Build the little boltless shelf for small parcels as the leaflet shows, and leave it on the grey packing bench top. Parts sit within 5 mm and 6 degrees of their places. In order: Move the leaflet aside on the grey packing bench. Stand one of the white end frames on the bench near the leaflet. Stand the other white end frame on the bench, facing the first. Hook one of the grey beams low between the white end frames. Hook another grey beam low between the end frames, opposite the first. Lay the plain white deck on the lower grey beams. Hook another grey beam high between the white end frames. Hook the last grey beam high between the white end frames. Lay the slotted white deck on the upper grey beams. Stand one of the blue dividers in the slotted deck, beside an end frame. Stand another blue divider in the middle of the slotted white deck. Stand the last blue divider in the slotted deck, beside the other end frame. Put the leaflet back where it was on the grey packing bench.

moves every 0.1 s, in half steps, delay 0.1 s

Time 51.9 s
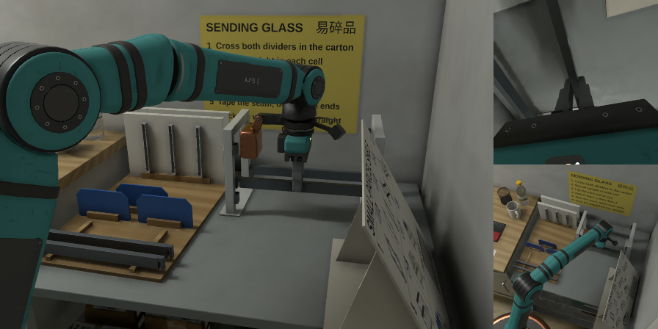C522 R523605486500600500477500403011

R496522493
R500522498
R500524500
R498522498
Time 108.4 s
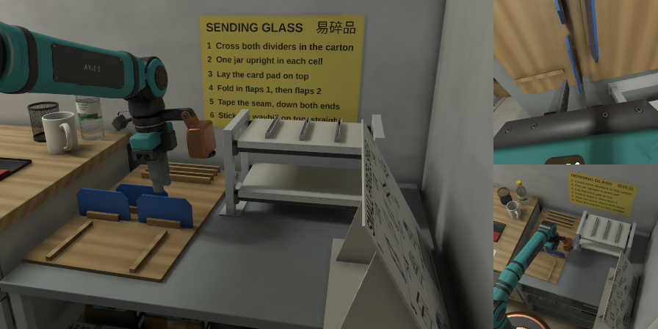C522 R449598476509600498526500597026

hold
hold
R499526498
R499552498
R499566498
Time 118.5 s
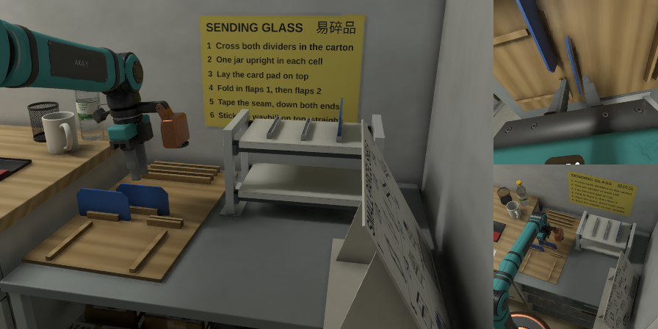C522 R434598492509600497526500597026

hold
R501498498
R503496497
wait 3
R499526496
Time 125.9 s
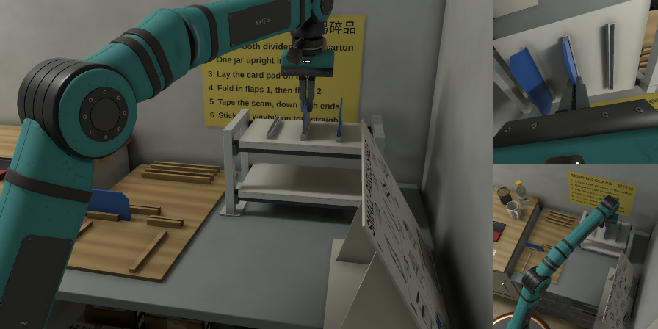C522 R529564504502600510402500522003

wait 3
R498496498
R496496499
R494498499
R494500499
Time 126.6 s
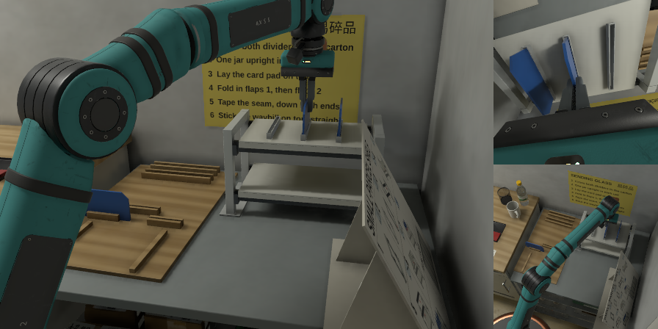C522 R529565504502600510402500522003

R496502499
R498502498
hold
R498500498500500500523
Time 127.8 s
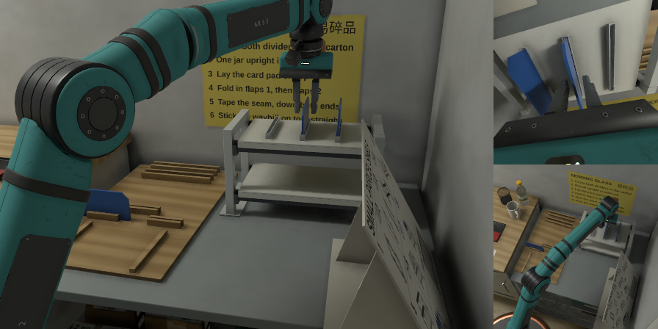C522 R528565504502600509402500522026

R449414491500520502500
R408416484499536504500
R372434478499548504500
R357460475497556505500
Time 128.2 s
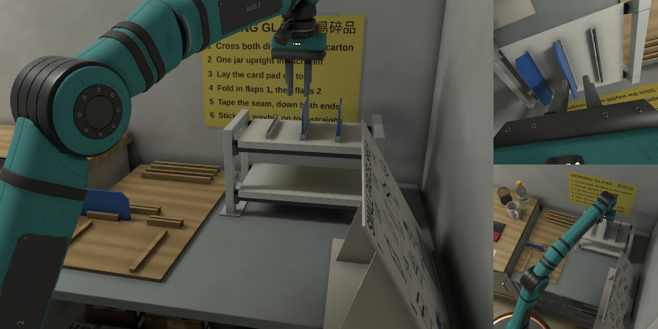C522 R521554503502600509405499531026

R353494475497558503500
R354518475497558504500
R356538476498556504500
R359548475498556504500
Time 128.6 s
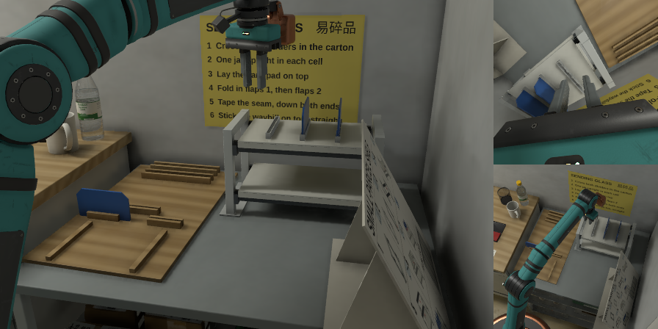C522 R496550499502600507421498562026

R361556476498556504500
R363560475499556504500
R361562475498554503500
R362562474498554503500
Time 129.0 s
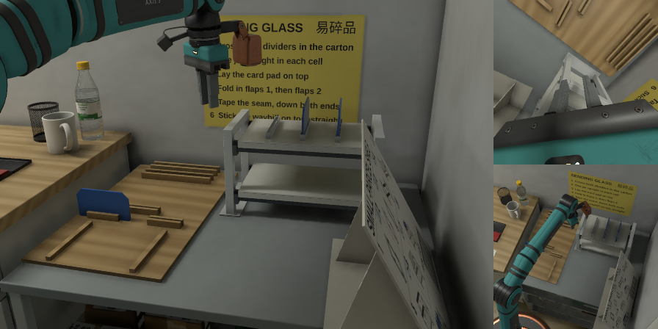C522 R472560496502600505447497585026

R364562476498554504500
R364562477498554504500
R363562476499554504500
R364564476499554504500
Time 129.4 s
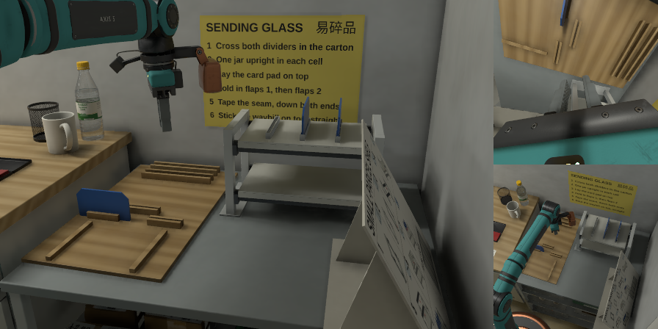C522 R447572492502600502477498597026

R366566476497554504500
R373572477498550504500
R392578482498542502500
R416580484498534502500
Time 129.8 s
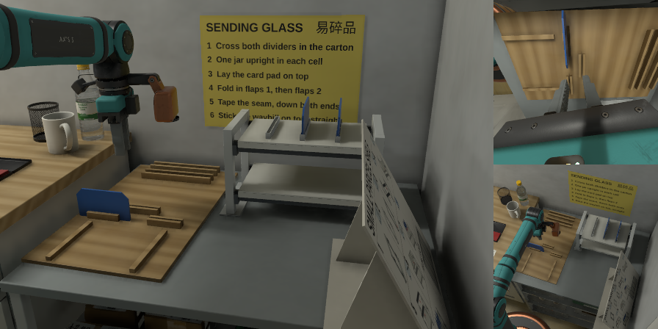C522 R424584488501600501510499600026

R448568490500522502500
R474552495
R491530496
hold
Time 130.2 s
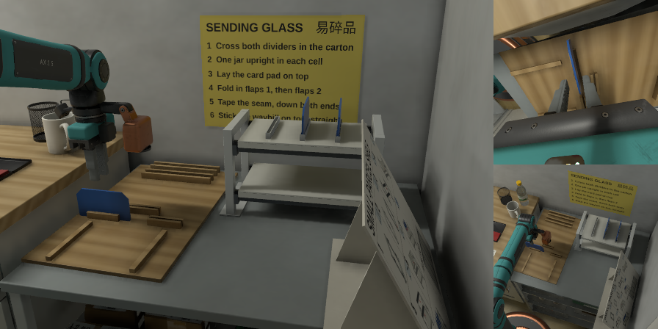C522 R412597486500600500526500597026

hold
hold
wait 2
R501496498
hold
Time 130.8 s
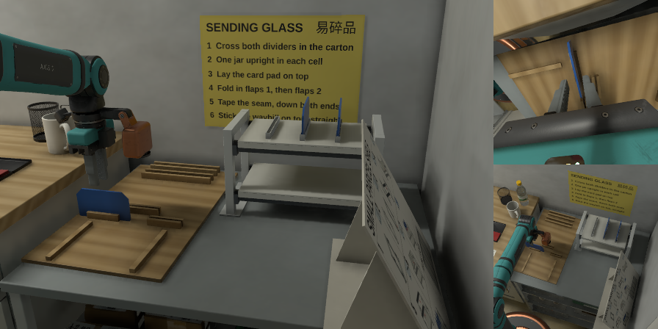C522 R412598486500600500526500597026

hold
R501526498
R501552498
R501566498
R499554498
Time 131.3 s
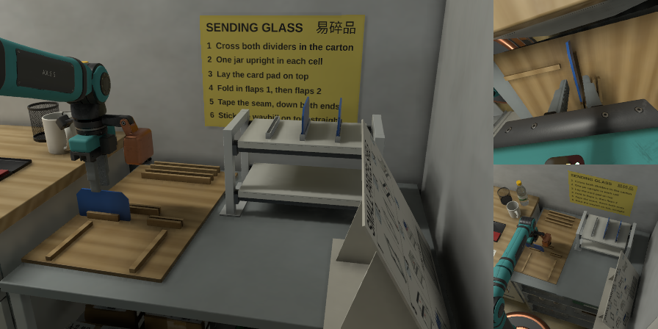C522 R412604486500600500526500597026

R499528498
R499512498
hold
hold
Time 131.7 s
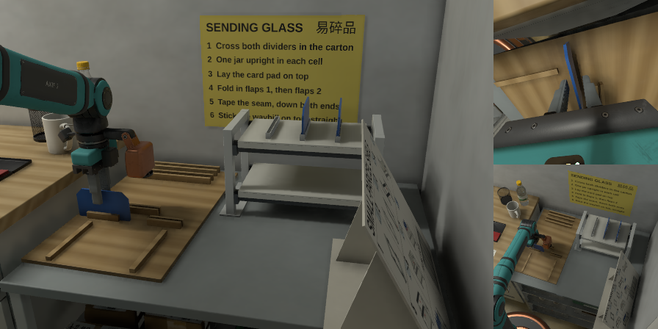C522 R412610486500600500526500597026

R501496498500500500474
hold
hold
hold
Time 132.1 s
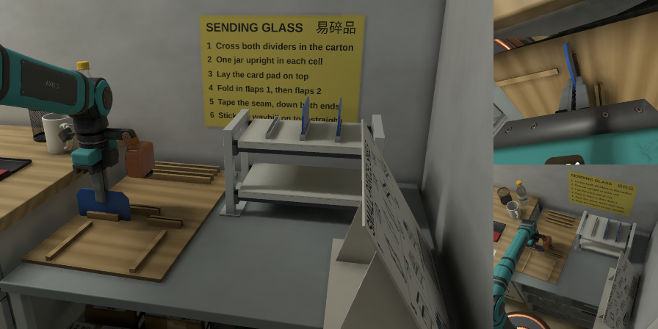C522 R412610486500600500526500597003

R499486496
R499464496
R499450498
R499448498
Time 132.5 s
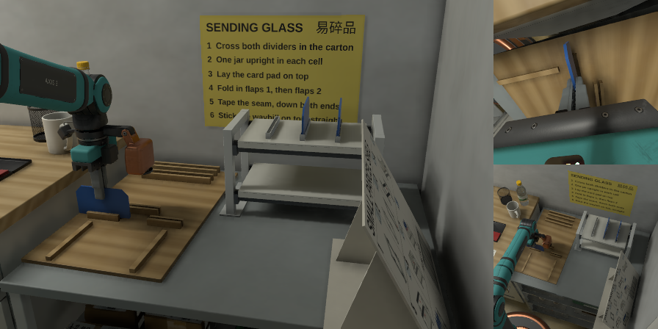C522 R412607486500600500526500597003

R499464498
R499478498
hold
hold
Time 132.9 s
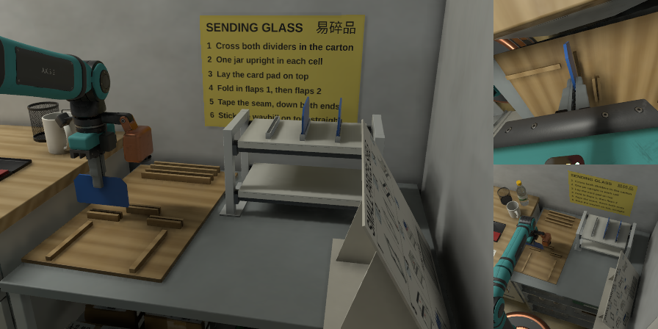C522 R412601486500600500526500597003

hold
R526474504498490501500
R554450509498476501500
R586420516499462502500
R602406520498452502500
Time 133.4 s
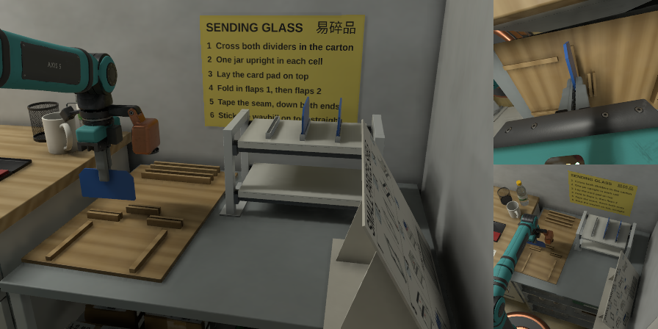C522 R419594488499600499514501599003

R612396523498448502500
R616394523498446500500
R616392522498446500500
R614392522500446500500
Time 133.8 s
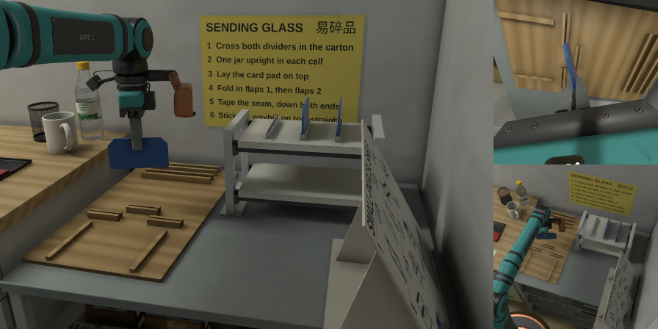C522 R439576492499600498482502598003

R618396524500444500500
R620402525498444501500
R627410526497440501500
R633422528497438501500
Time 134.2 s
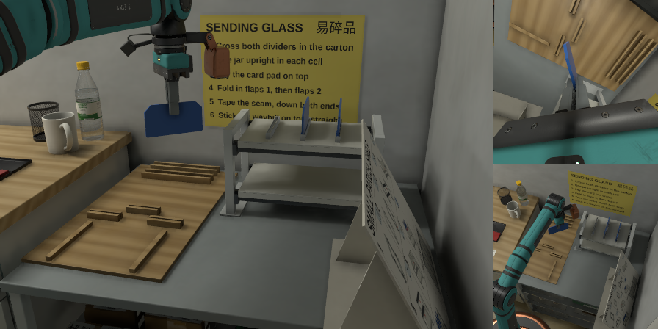C522 R457561496499600497454502589003

R642440528499434502500
R646458530498432503500
R650484530497430503500
R650504532497430503500
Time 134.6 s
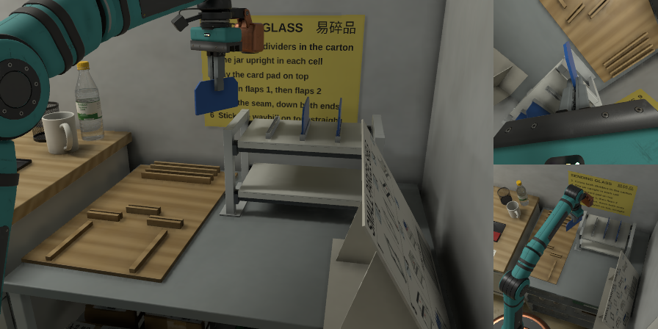C522 R482551501498600495422502563003

R637524529498434504500
R620532524498444504500
R583536516499460503500
R551532508500476500500
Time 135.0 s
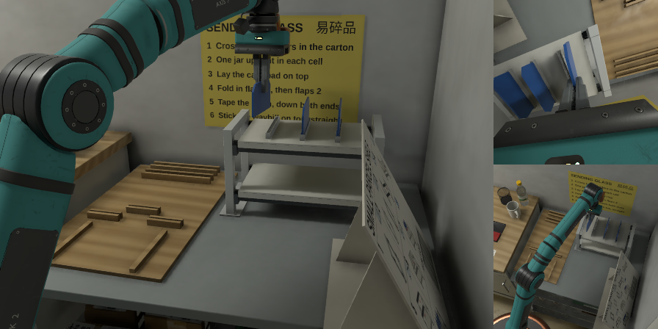C522 R507556507498600493404500527003

R521520502500488500500
hold
R500502500
hold
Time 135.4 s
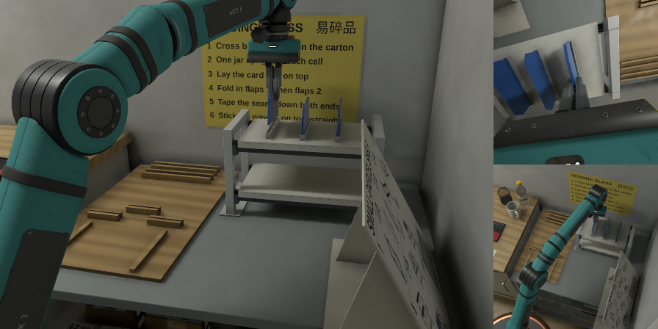C522 R510559508498600493402500522003

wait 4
R498496498
hold
hold
R498502498
R500506498
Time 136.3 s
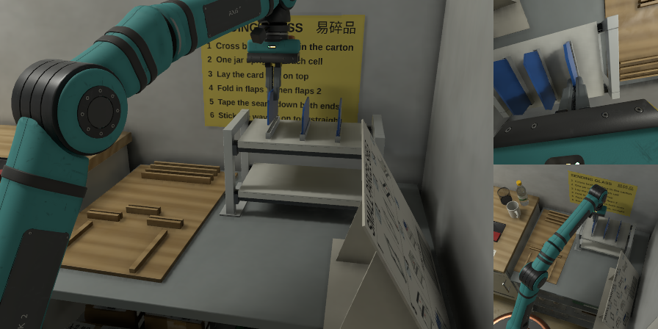C522 R510559508498600493402500522003

R500514498
R500516500502500500500
R498516500504500499500
R498512498506500499500
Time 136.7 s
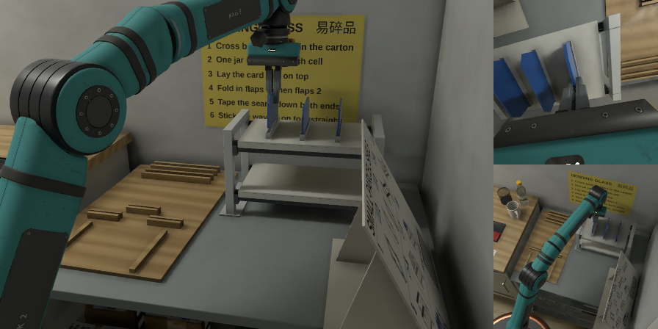C522 R510562508498600493402500522003

R499510496510500498500
R499512494512500497500
R499510494510500498500
R499508494
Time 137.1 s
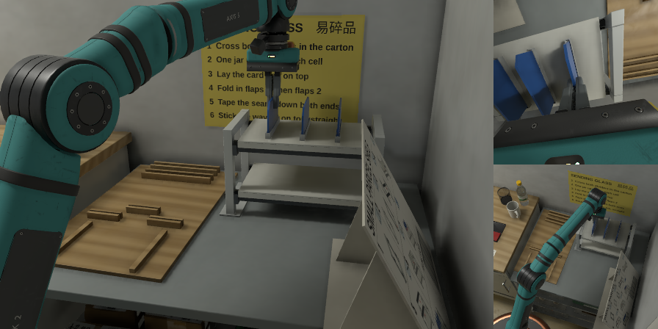C522 R510564508499600498402500522003

hold
R500502498500500500524
hold
hold
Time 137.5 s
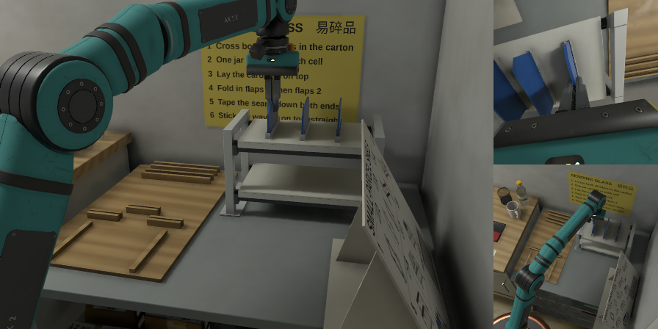C522 R510565507500600500402500522004

hold
hold
hold
hold
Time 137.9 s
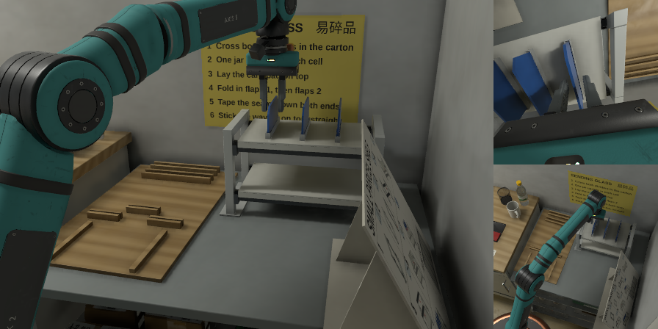C522 R510565507500600500402500522027

hold
hold
hold
hold
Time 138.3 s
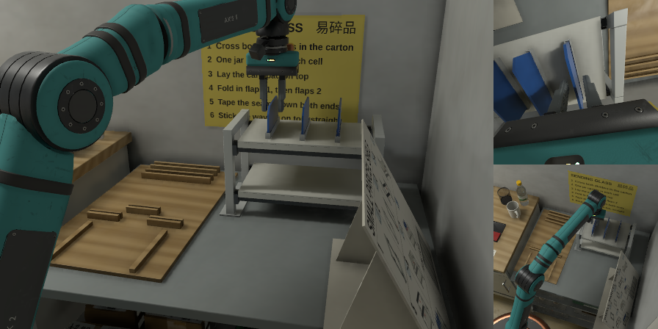C522 R510565507500600500402500522027

hold
hold
R501466494
R502440483502500498517
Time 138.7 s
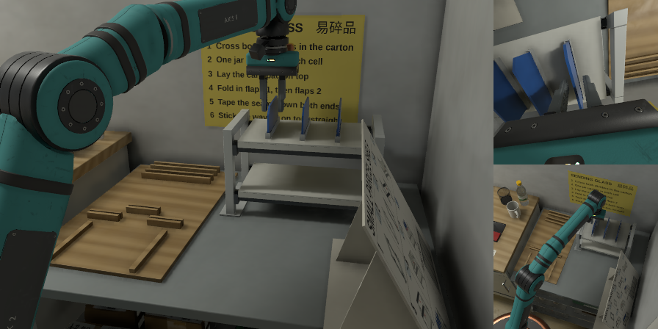C522 R510565507500600500402500522027

R512430442506498489500
R521446399508496482500
R530462364511496477500
R530470354511496475500
